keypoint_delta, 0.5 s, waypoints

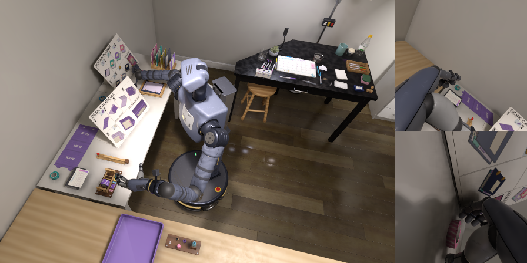R -429 1466 1663, 32 61 73, -88 -8 46, 68, tips 15 5 125, 21 89 125, 4 88 125, -13 88 122, -27 89 109. L -277 1080 530, -48 31 82, 87 4 50, 96, tips 15 12 123, 21 -106 124, 4 -106 125, -13 -107 122, -28 -104 102. Base. Camera 2264, 4 81 58, 100 -4 0

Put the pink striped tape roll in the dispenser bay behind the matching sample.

R500501500482498509517501491t500510500i500492501m500492501r500491500l500492500 L500500500 B500500500
